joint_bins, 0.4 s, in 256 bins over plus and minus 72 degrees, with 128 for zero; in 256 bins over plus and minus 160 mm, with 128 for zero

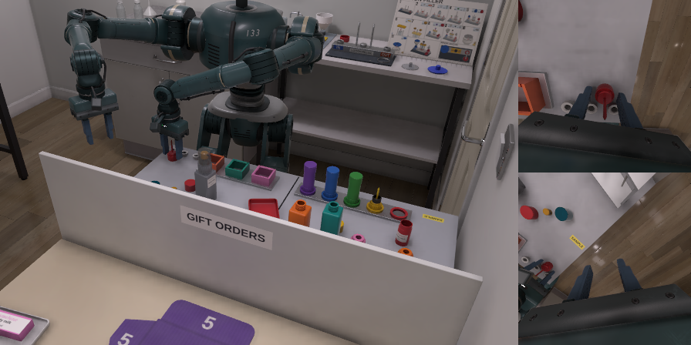R joints 108 41 -106 79 -76 89 -15, 540 -258 171, 0 0 -100, 78 -63 0, 45. L joints 97 -13 -111 84 -80 68 75, 345 -141 25, 0 0 -100, -33 -94 0, 45. Torso joints 397. Base. Camera 1509 394 795, -81 -18 -56, -23 97 3

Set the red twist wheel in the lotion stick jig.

128 128 128 128 128 128 128 104 128 128 128 128 128 128 127 54 128 128 128 128
